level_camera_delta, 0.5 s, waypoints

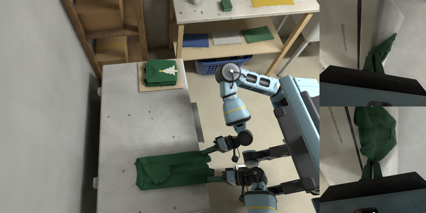R 198 1080 319, -84 50 -19, -49 -86 -12, 6. L 212 1077 188, -86 50 5, -50 -87 2, 6. Base. Camera 1940, -2 88 48, 100 3 0

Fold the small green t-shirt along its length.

R500501500500500499526 L500500500500500499498 B500500500
